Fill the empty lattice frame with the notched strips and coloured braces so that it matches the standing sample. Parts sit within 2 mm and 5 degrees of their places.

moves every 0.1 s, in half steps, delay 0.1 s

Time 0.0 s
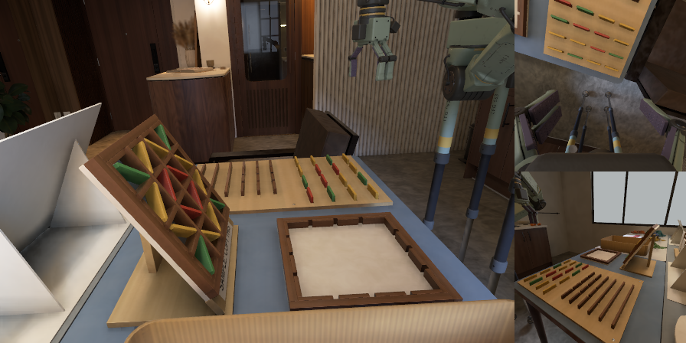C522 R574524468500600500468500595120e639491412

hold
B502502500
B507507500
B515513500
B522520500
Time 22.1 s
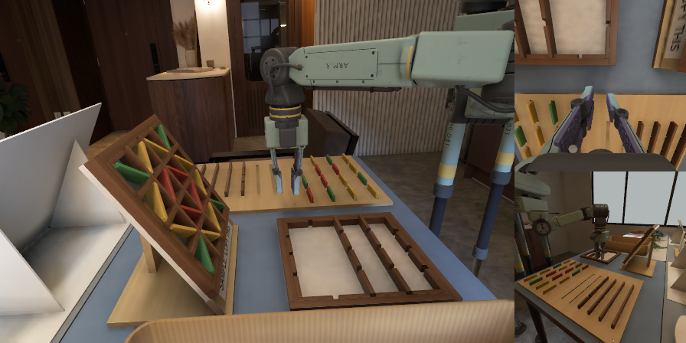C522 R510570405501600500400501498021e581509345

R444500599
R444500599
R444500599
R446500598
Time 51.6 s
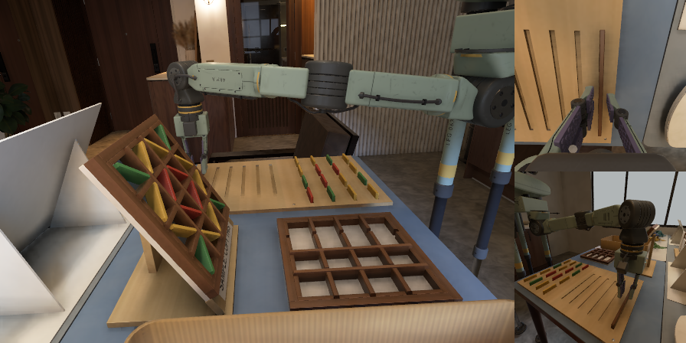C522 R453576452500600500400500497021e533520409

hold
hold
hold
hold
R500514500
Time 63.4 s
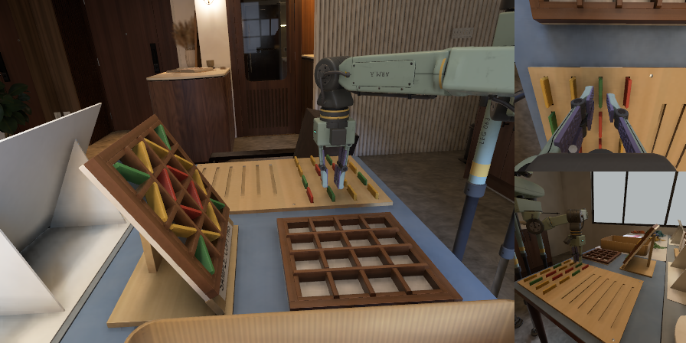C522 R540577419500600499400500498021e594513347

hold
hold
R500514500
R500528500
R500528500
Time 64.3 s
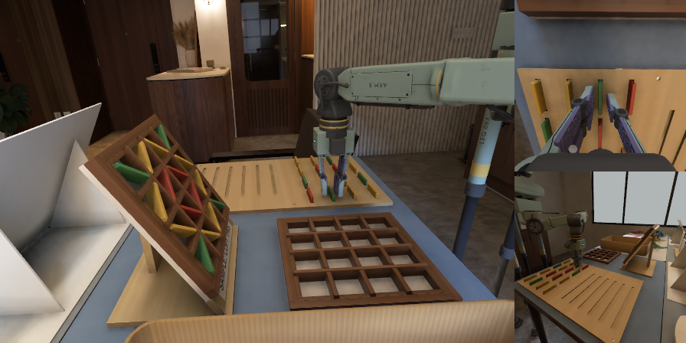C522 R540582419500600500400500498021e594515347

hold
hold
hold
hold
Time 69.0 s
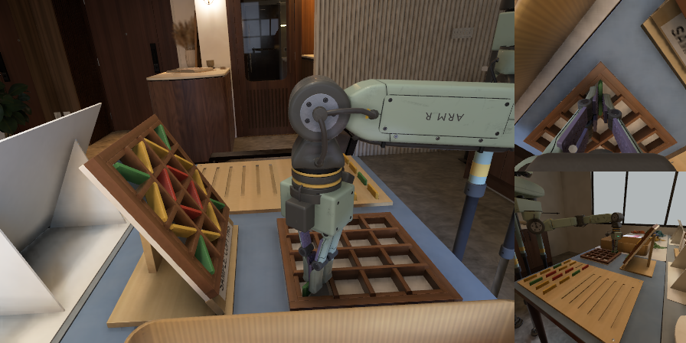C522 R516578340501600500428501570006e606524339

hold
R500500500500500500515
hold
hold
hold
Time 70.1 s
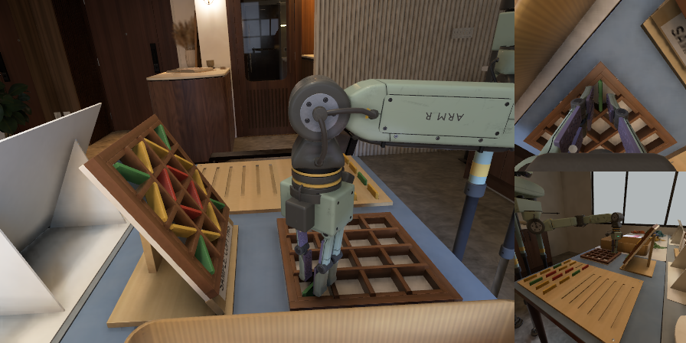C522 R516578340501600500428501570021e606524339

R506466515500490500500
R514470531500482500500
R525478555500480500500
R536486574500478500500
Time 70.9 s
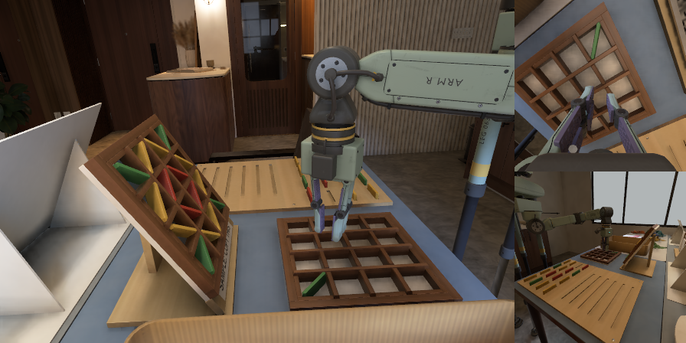C522 R527571364500600499413500550021e612519337

R546500596502478499500e502502499
R545500597502478499500e497496502
R544502595502478499500e491492505
R543500593502478499500
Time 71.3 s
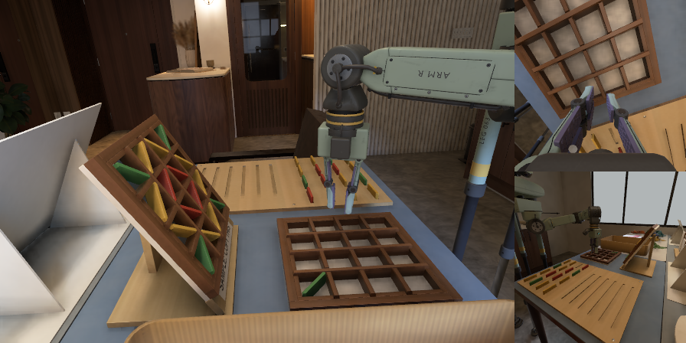C522 R537570384500600499406500535021e613517336

R545500597502478499500
R544500595502480499500
R542504589502480499500
R539508584502478499500
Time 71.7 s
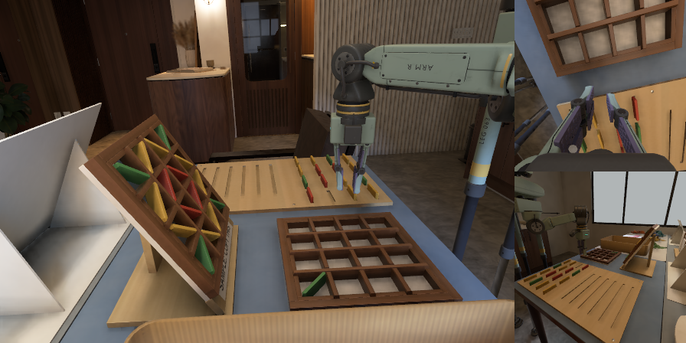C522 R546571404500600500402500520021e609514339

R531514570502478499500
R523518551502480499500
R515520533502480499500
R508520518500484500500
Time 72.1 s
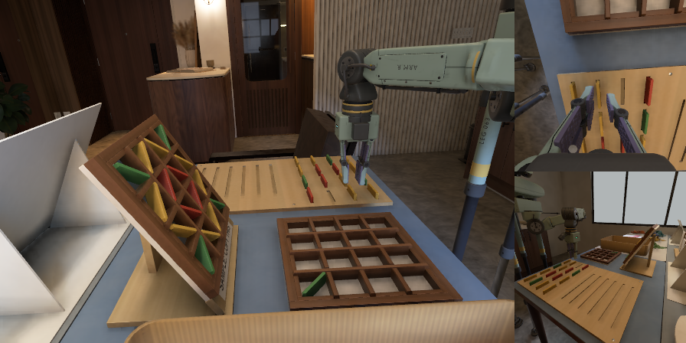C522 R552574418500600500400500504021e603512343

R505516509500492500500
R501508502
R497504499
hold
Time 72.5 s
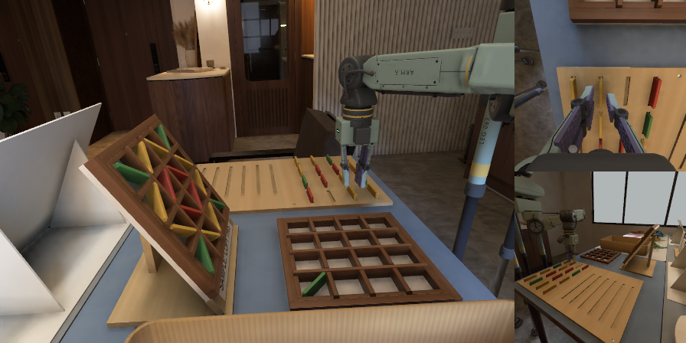C522 R553577419500600500400500498021e601512343

R500500500
hold
R500502500
R500514500
R500526500
R502524499
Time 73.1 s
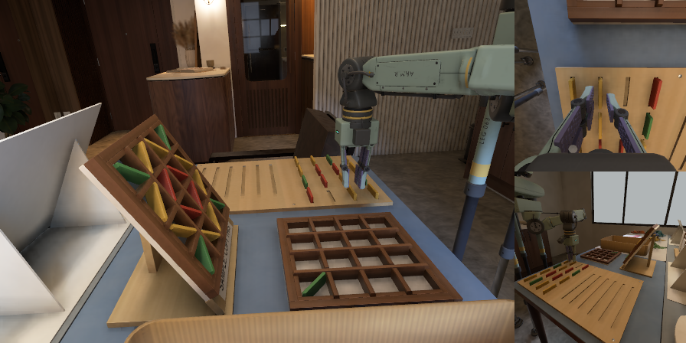C522 R553578419500600500400500498021e601513343

R502516499500498500479
R500510500
hold
hold
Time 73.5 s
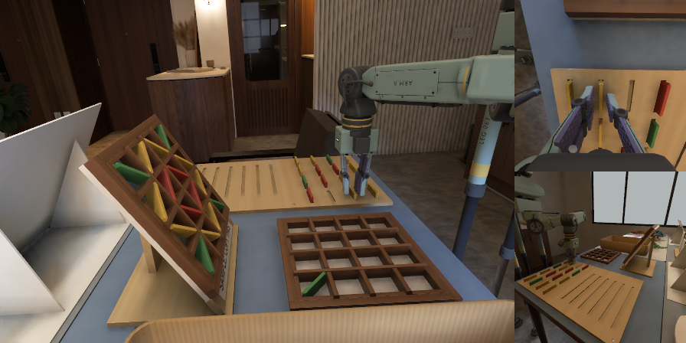C522 R553582419500600500400500498018e601515343

R500500500
hold
hold
hold
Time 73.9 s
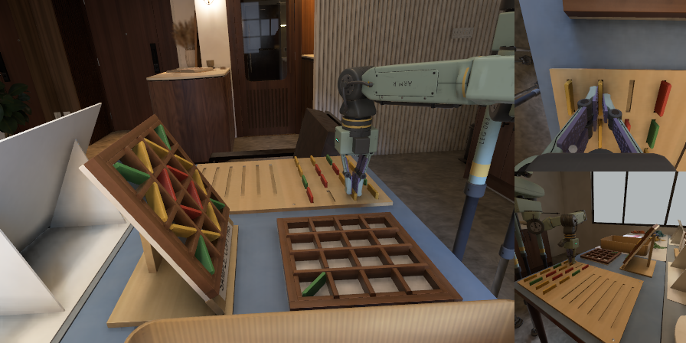C522 R553582419500600500400500498006e601515343

hold
R500476500
R499452498
R492442486500490500500
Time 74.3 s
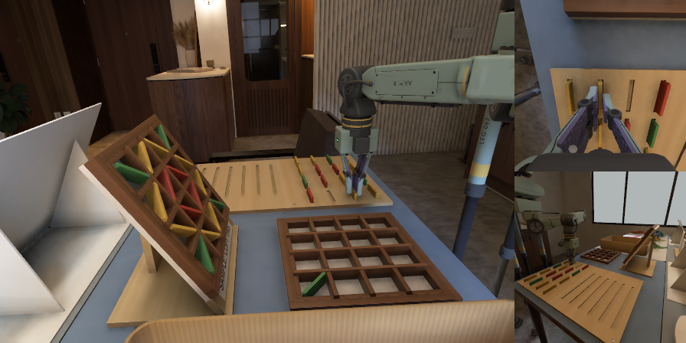C522 R553580419500600500400500498006e601514343

R484450472500480500500
R470462448500476500500
R461476428500476500500
R454488416500476500500
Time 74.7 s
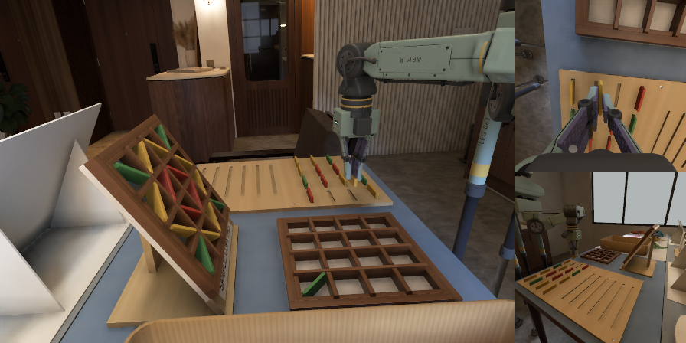C522 R548569411500600500401500484006e607509341

R451496411500476500500
R449500409498476501500
R449502412498478501500
R447500408498476501500
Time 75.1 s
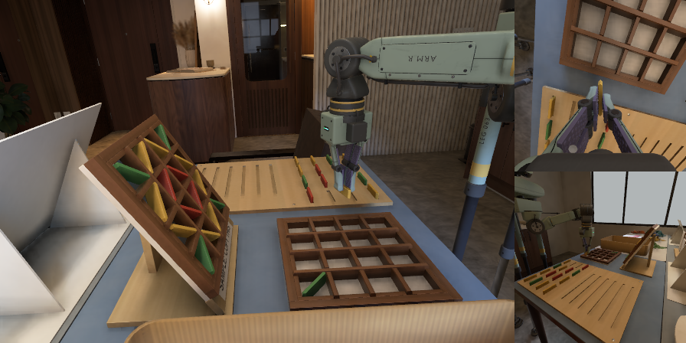C522 R539568394501600501405501468006e611510339

R447500408498476501500
R447500408498476501500
R450502414498476501500
R452504413498476501500
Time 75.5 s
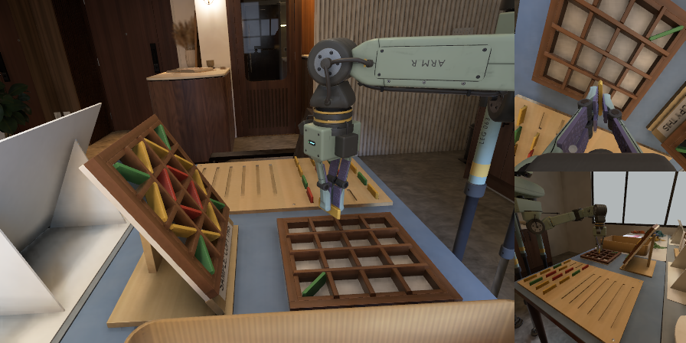C522 R528568375501600501412501452006e611511339

R454508420498478501500
R463514436498476501500
R471516454499476503500
R481518472499480503500
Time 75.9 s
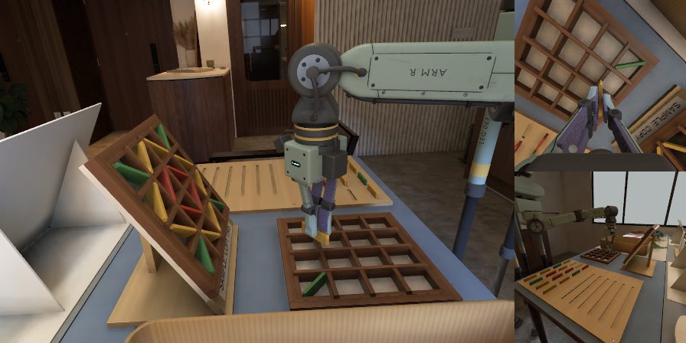C522 R518570358501600501422501437006e607513340

R491518484498484501500
R496514493
R498510497
R500508500
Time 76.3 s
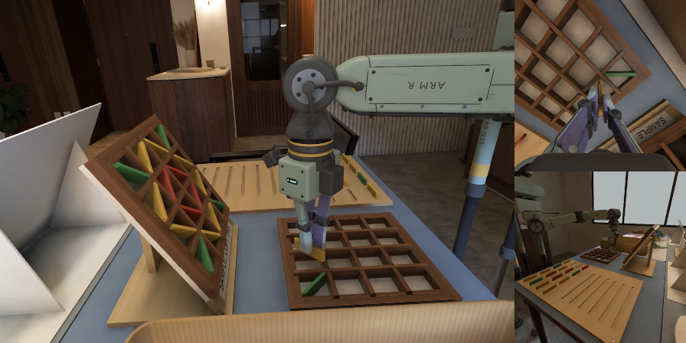C522 R516573353500600500430500428006e605515340

R500506500
hold
hold
hold
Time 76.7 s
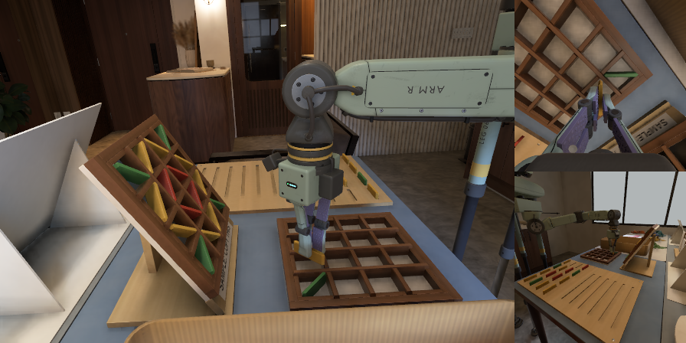C522 R516574353500600500430500428006e605516340

R499502503500498500500
R499504503
R500508500
R500510500
R500512500
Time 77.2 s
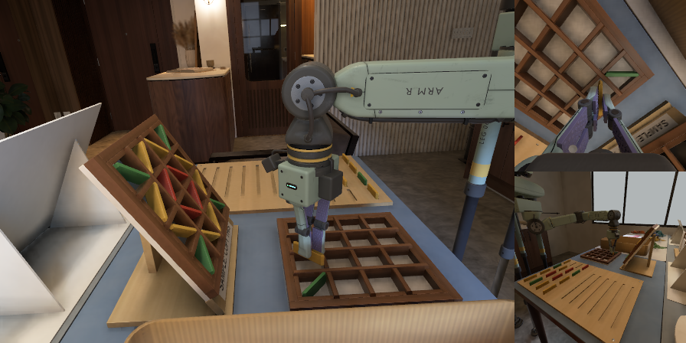C522 R516576353500600500431500428006e605516340

R500514500
R500512500
R500508500
hold
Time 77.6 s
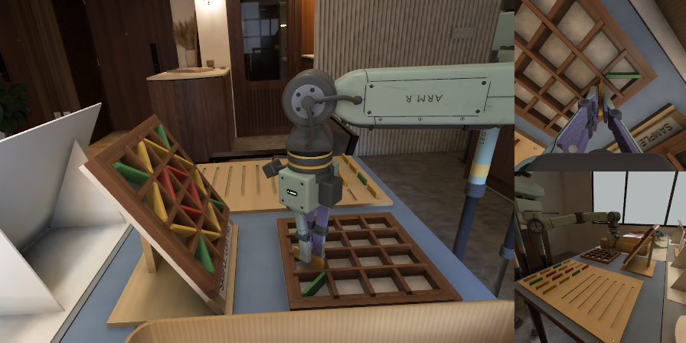C522 R516577353500600501431500428006e605517340

hold
hold
hold
hold
R500500500500500500515
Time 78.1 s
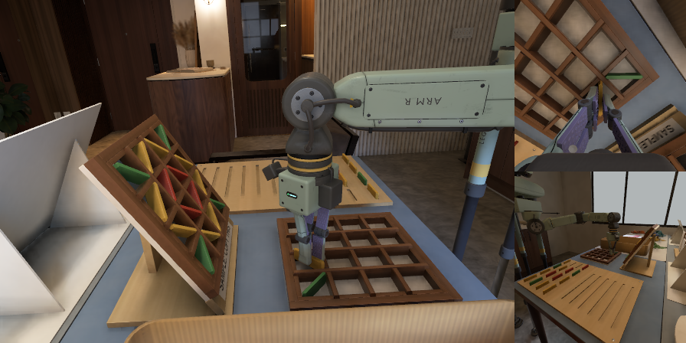C522 R516578353500600500431500428006e605518340

hold
hold
R500500500
hold
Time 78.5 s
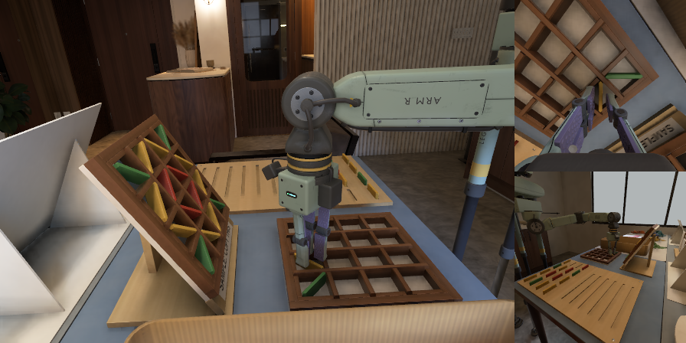C522 R516578353500600500431500428021e605517340

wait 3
R500488500
R501474502500502500500
R510468513500508500500
R521470527500516500500
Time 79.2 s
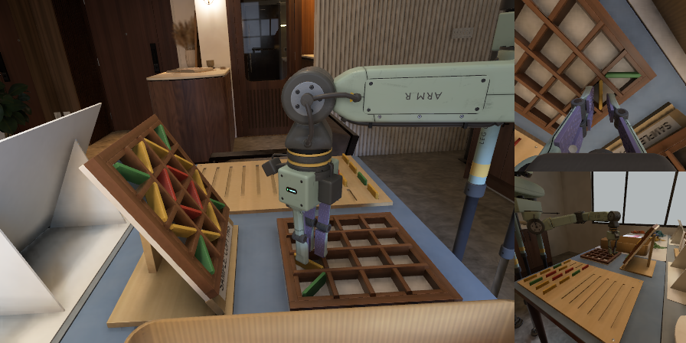C522 R516576353500600500430500428021e605516340

R537478548500522500500
R549486564500522500500
R557494574500522500500
R559498577500522500500
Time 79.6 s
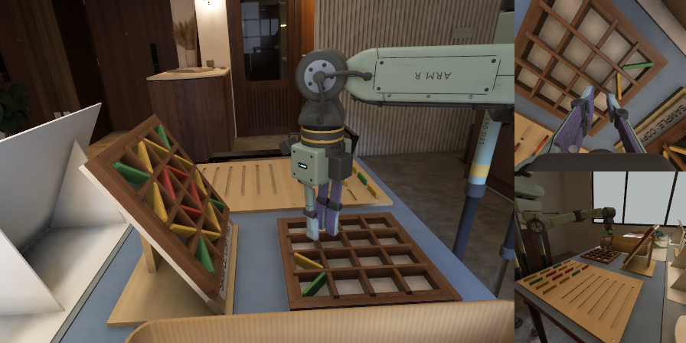C522 R523571363500600500421500438021e610513339

R559500577502520499500
R560500579502520499500
R560500579502522499500
R559500577501522497500
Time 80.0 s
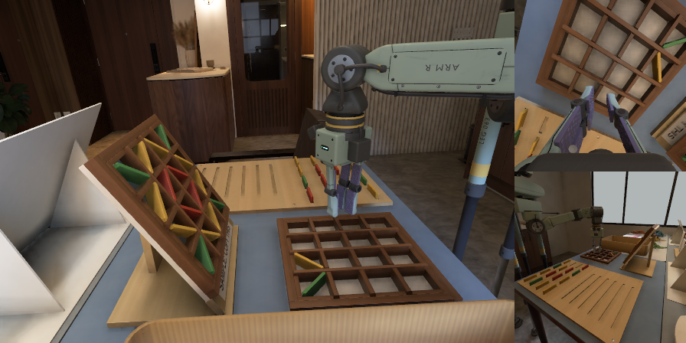C522 R537570382499600500411499454021e617511337

R557500578501522497500
R557500578502520499500
R561500580502522499500
R558500575502522499500
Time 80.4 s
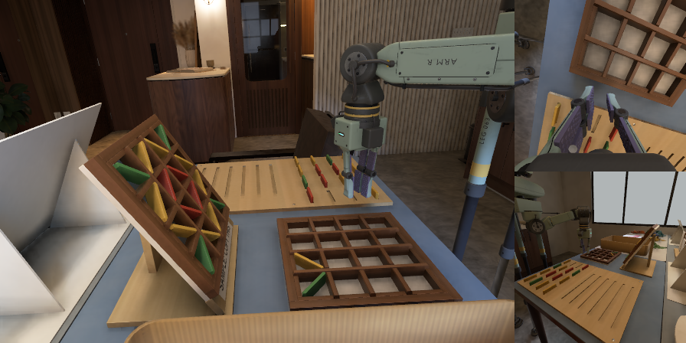C522 R548570396499600499406499467021e617509337

R556504576502520499500
R554508573502520499500e473506509
R546514559501522497500
R535518544501522497500
